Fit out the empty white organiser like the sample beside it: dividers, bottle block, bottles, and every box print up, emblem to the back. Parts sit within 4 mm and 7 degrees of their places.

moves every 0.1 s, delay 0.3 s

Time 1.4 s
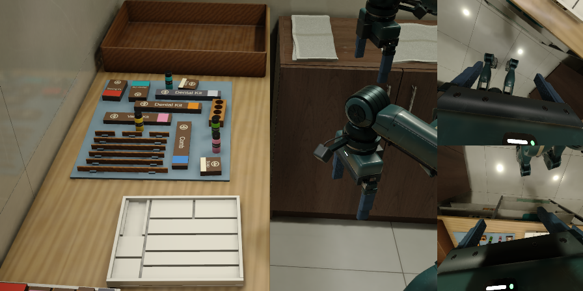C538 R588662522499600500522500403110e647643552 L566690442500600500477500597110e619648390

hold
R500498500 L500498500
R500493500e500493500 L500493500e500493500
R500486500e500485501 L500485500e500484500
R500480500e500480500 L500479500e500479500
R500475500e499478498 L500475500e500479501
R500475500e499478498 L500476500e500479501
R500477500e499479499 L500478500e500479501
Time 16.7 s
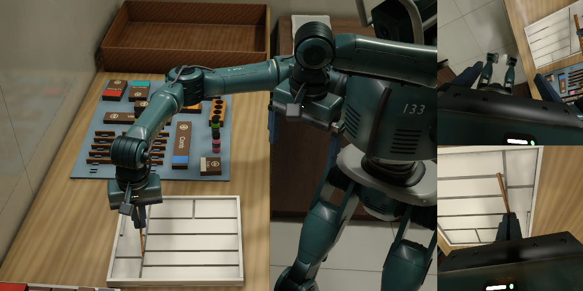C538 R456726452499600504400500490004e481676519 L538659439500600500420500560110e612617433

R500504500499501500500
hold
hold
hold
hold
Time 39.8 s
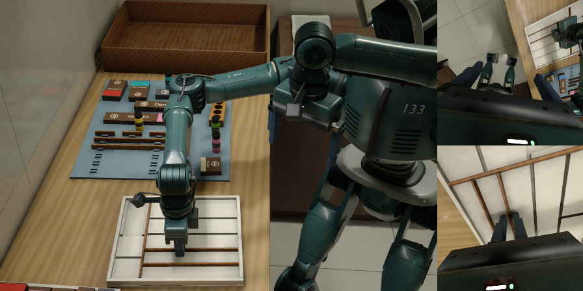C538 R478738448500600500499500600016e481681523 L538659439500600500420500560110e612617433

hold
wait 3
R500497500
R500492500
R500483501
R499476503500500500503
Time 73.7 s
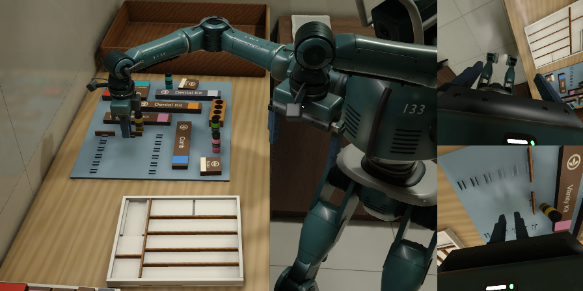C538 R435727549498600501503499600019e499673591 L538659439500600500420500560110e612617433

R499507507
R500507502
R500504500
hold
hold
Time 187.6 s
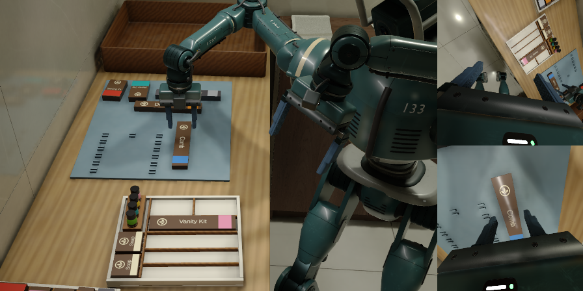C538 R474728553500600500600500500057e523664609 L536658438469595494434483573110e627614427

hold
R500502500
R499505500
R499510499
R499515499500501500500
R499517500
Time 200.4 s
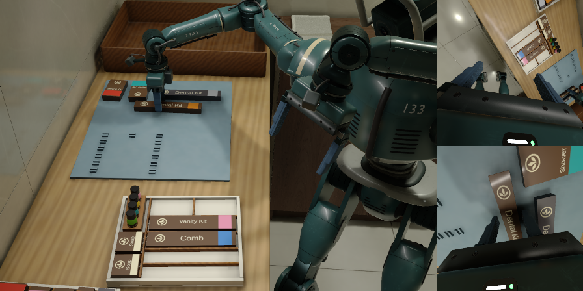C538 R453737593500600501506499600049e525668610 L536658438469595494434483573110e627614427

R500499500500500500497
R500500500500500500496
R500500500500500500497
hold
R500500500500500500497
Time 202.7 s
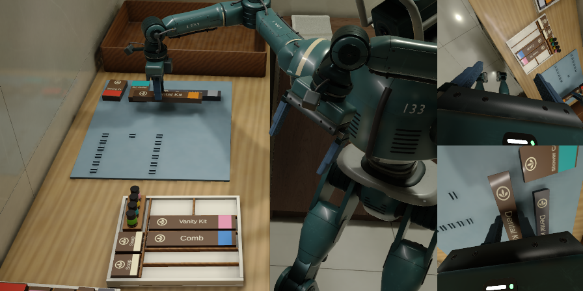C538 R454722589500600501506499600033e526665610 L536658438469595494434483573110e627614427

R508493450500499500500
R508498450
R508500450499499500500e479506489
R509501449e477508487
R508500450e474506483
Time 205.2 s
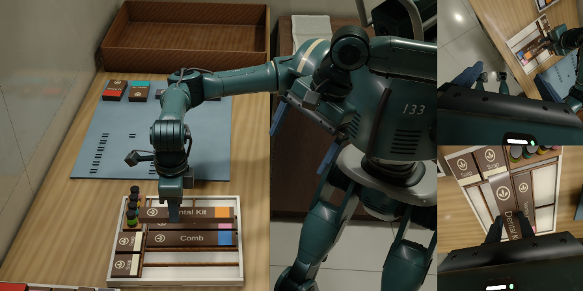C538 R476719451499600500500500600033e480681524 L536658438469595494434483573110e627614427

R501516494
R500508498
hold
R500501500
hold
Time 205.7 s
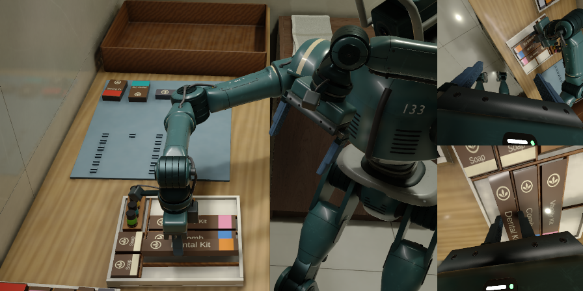C538 R478729442498600500499500600033e483685517 L536658438469595494434483573110e627614427

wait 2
R501504500
R501508500
R501508501
R500506500
R500505500
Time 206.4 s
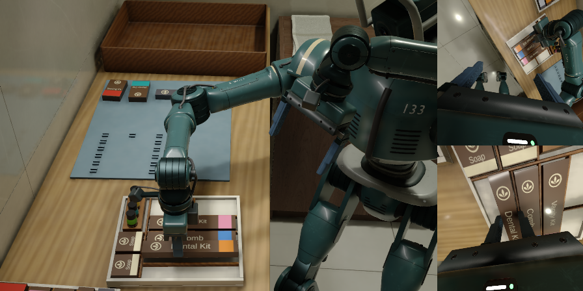C538 R478731442498600500499500600033e483686517 L536658438469595494434483573110e627614427

R500505500
R500505500502500500500
R500505500503500500500
hold
R500501500
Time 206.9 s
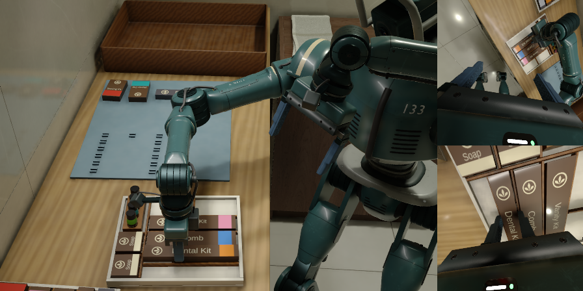C538 R478734443498600501499499600033e483687516 L536658438469595494434483573110e627614427

hold
hold
R500501500501500500507
hold
R500500500500500500500
hold
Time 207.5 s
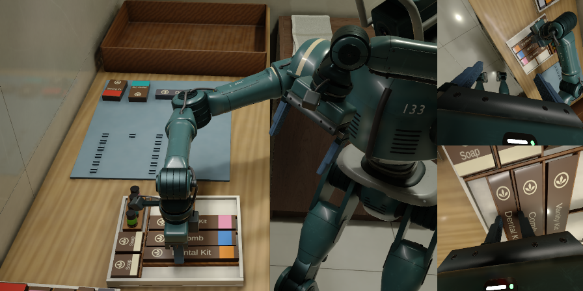C538 R478735442499600503499497600034e483687515 L536658438469595494434483573110e627614427

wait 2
R500497500
R500492501
R499482504
R499476510500500500508
R499480522
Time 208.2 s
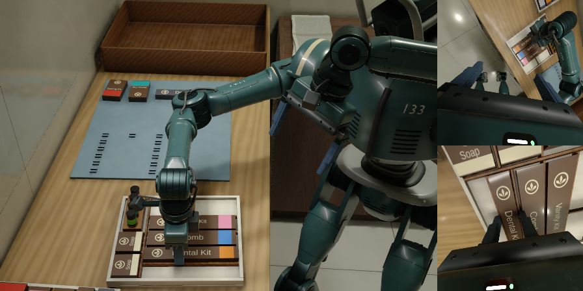C538 R478734442499600504498496600040e483687515 L536658438469595494434483573110e627614427

R498488534
R497494544
R496498551500501499500
R497500554
R497500554500501500500
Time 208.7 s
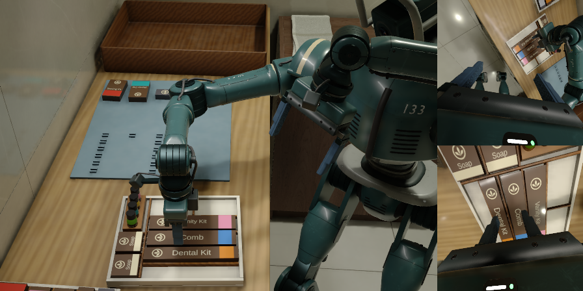C538 R477725454498600503499497600048e480684529 L536658438469595494434483573110e627614427

R497500554
R497500554
R497501553500500499500
R496500554
R496500554500501500500
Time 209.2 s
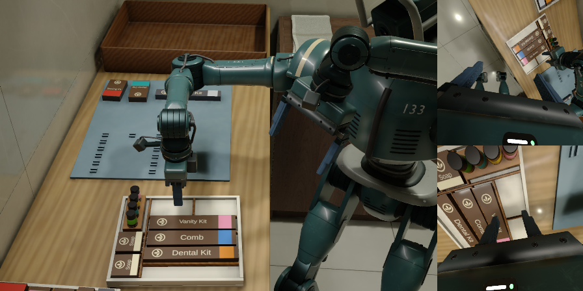C538 R476725484499600503500497600048e482681560 L536658438469595494434483573110e627614427

R497500553
R497500554
R497500554500500499500
R497500553e537485537
R496500554500501500500
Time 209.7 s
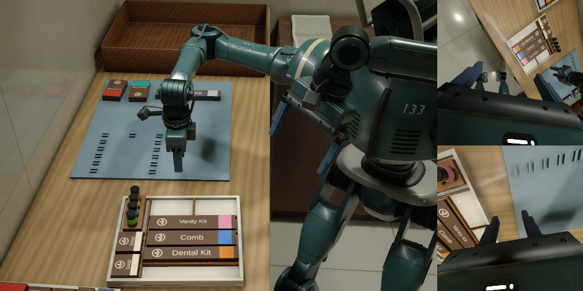C538 R474725515499600502501498600048e497672588 L536658438469595494434483573110e627614427

R496500553
R497500554500501500500
R497500554e538492520
R496499553e534496516
R496500553500501500500e532496513
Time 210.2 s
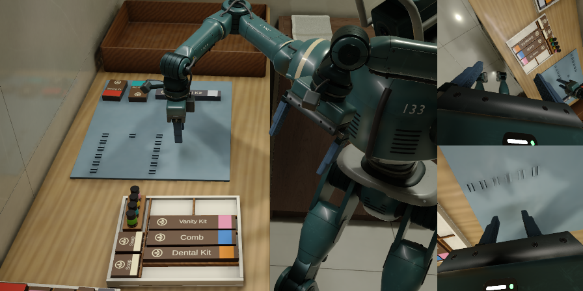C538 R472725545500600501502499600048e519664606 L536658438469595494434483573110e627614427

R497500553e529497510
R497500553
R496500554500500500500
R496500554
R496499552500501500500e512502503
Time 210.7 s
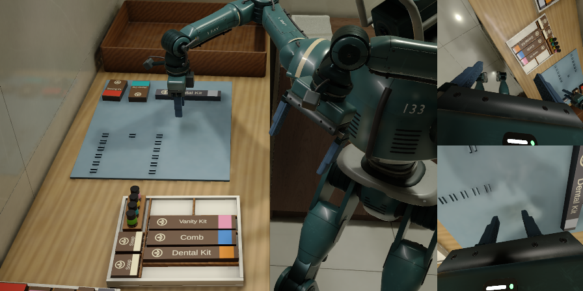C538 R471725575500600501503499600048e536662613 L536658438469595494434483573110e627614427

R497499549e510506503
R497501543e506505502
R498503531e503503501
R499504518e500500500
R499506509
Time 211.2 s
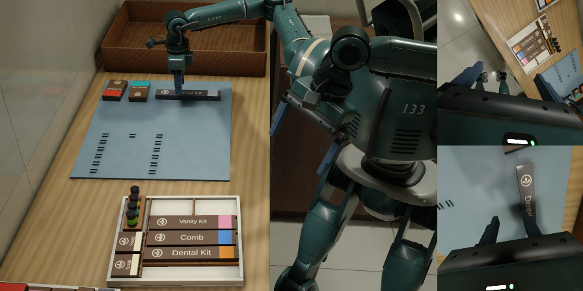C538 R469725604500600500504500600048e543663615 L536658438469595494434483573110e627614427

R499507503
hold
R500501499
hold
hold
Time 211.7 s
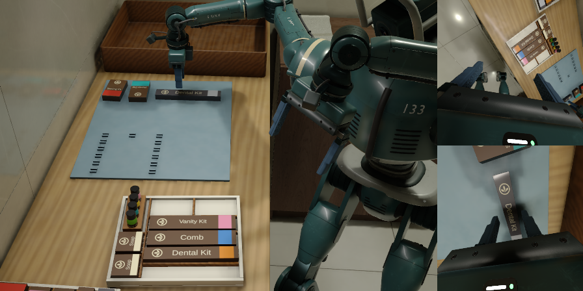C538 R468728611500600501504499600048e543664615 L536658438469595494434483573110e627614427

hold
R500502500
R500505500
R500510499
R500515499
R500517499
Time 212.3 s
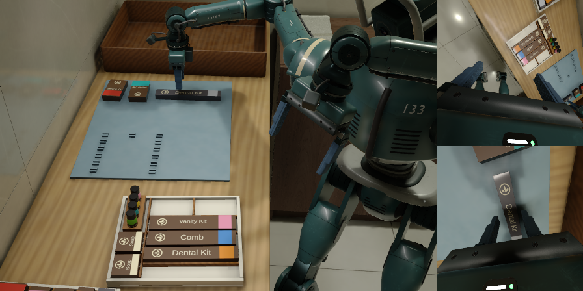C538 R469729611500600501504499600048e543664615 L536658438469595494434483573110e627614427

R500516500
R500511500499501500500
R500506500
hold
hold
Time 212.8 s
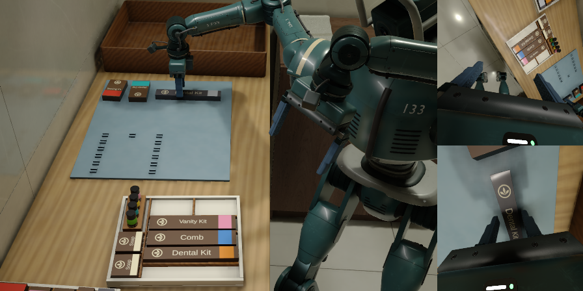C538 R469737611500600501504499600048e542666615 L536658438469595494434483573110e627614427

R500500500501500500497
R500500500500500500496
R500500500500500500497
hold
R500500500500500500497
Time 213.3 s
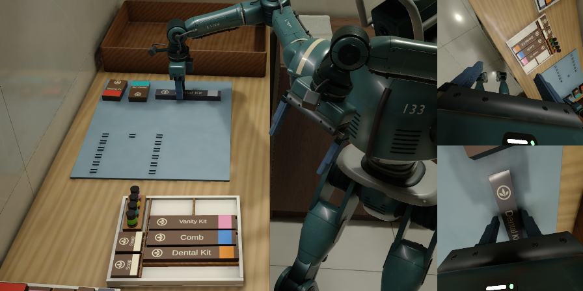C538 R469738611500600501505499600044e542666615 L536658438469595494434483573110e627614427

hold
R500500500500500500497
hold
R500500500500500500497
hold
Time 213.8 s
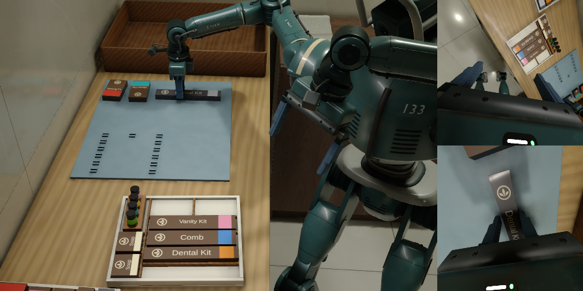C538 R469738611500600501505499600036e542666615 L536658438469595494434483573110e627614427

R500500500500500500497
hold
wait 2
R500496500
R500492500e504502501
R500483499
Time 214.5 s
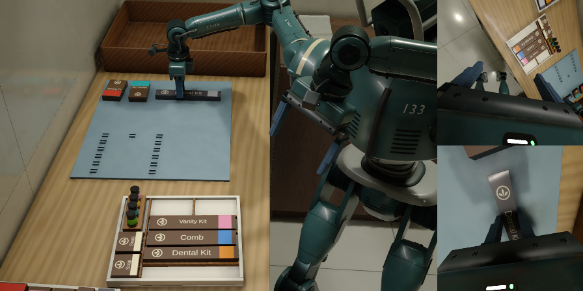C538 R469737611500600501505499600033e542666615 L536658438469595494434483573110e627614427

R501475497
R501474489
R501479479500499500500
R502488468
R503495458
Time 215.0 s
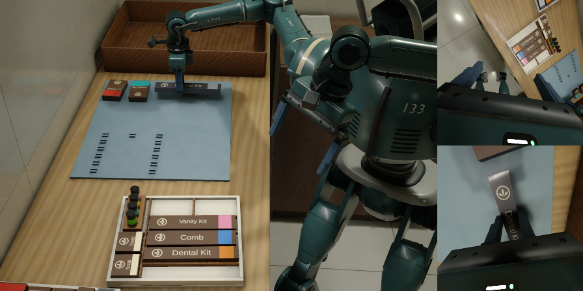C538 R469727608500600501505499600033e543663615 L536658438469595494434483573110e627614427

R503499452e491500498
R503500449e486502497
R503500449500499500500e483501496
R503500448e478501494
R503501448e474502492
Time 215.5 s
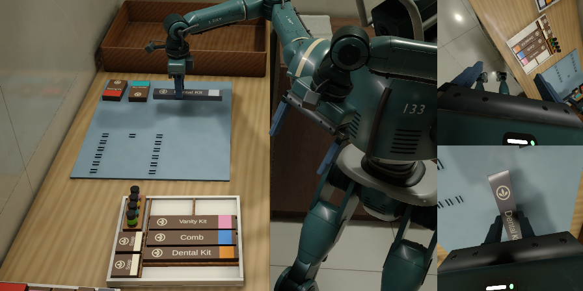C538 R470724585500600501504499600033e539662613 L536658438469595494434483573110e627614427

R503501449e472502490
R503500449e469505488
R503500448499499500500
R502500448
R503500449
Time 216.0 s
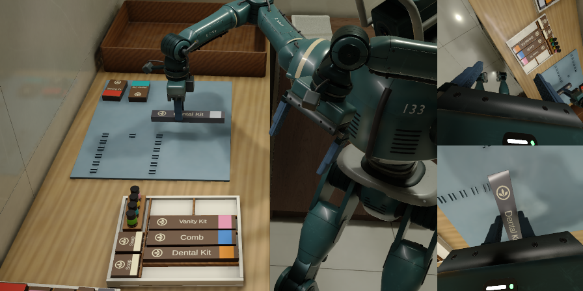C538 R472724556500600501503499600033e524663609 L536658438469595494434483573110e627614427

R503500449
R503500448500499500500
R503500448
R503500449
R503500448
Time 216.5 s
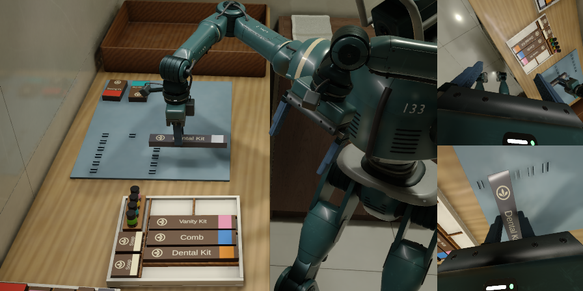C538 R473724527499600501502499600033e503668595 L536658438469595494434483573110e627614427

R503500448
R503500448499499501500
R503500449
R503500448500499500500e483512450
R503500449e487508449
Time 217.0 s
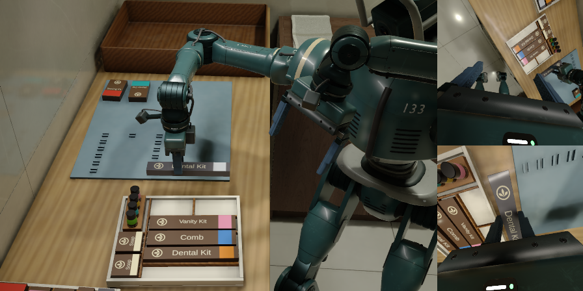C538 R474724498499600500501500600033e486679571 L536658438469595494434483573110e627614427

R503500448e491506449
R503500448
R503500448499499500500
R503500449
R503500449
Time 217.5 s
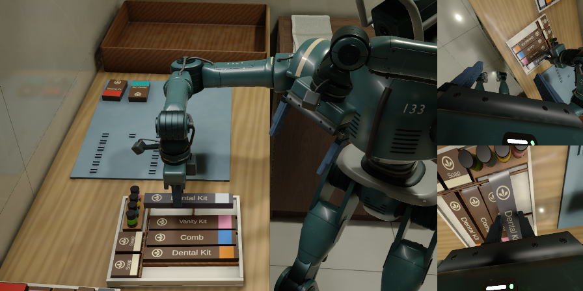C538 R476724468499600501500499600033e479683542 L536658438469595494434483573110e627614427

R503500450
R502501454
R502503460499499501500
R501508472
R500513484
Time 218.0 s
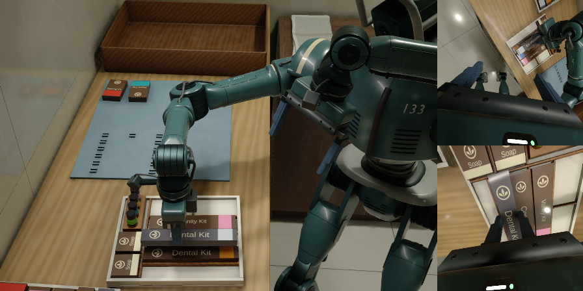C538 R478724441499600501499499600033e483683514 L536658438469595494434483573110e627614427

R499513493
R500509498
R500504500
hold
hold
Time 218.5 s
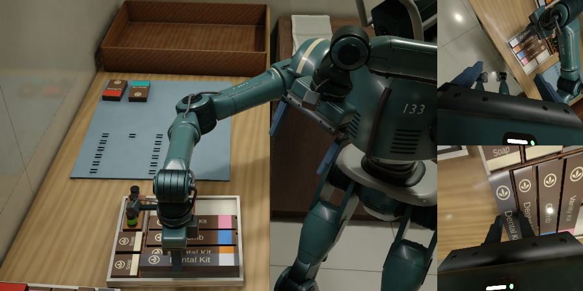C538 R478729432498600500499500600033e487685506 L536658438469595494434483573110e627614427

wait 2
R500504500
R500507501
R500507501501500500500
R500506500
R501506500
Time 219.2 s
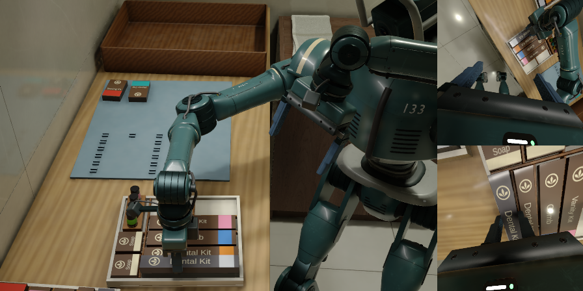C538 R478730432498600500499500600033e487686507 L536658438469595494434483573110e627614427

R500506500501500500500
R500505499506500500500
R500503499510500500500
R500502499508500500500
hold
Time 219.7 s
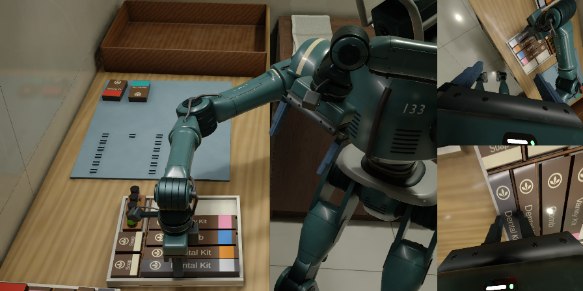C538 R478734432498600502499498600033e488686504 L536658438469595494434483573110e627614427

hold
hold
R500500500
R500500500500500500507
hold
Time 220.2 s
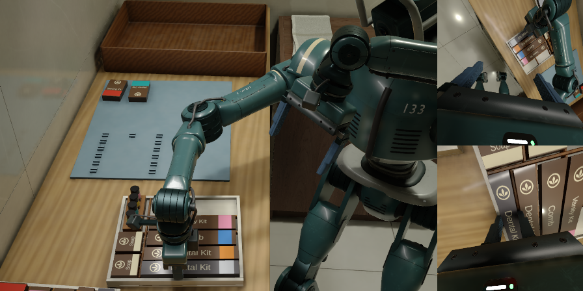C538 R478734432498599512499488599033e490685500 L536658438469595494434483573110e627614427

hold
hold
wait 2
R500496500
R499491500
R499482500
